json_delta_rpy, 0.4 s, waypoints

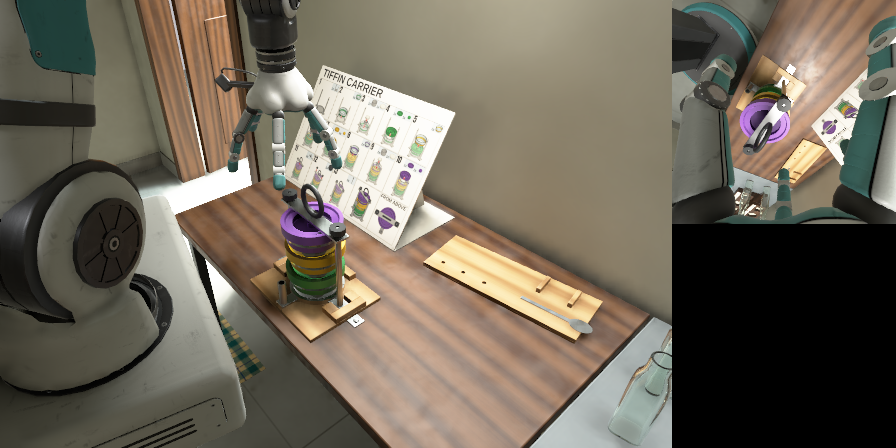R 375 332 1015, 0 0 -100, 99 -14 0, 158, tips 0 -90 147, 112 -36 129, 53 72 147, -53 73 147, -108 -35 133. Base. Camera 132 -368 1384, 35 74 -57, 89 -45 -3

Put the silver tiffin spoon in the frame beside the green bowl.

{"arm": {"position": {"x": 35.8, "y": -36.6, "z": 9.8}, "rotation": {"roll": 0.3, "pitch": 0.1, "yaw": -11.2}, "grip": 0.85, "thumb": {"thumb_x": 0.0, "thumb_y": 15.7, "thumb_z": 0.3}, "index": {"index_x": 0.8, "index_y": -0.1, "index_z": -0.8}, "middle": {"middle_x": -8.9, "middle_y": -12.7, "middle_z": 0.3}, "ring": {"ring_x": 9.5, "ring_y": -12.7, "ring_z": 0.4}, "little": {"little_x": -3.9, "little_y": -0.9, "little_z": -3.9}}}
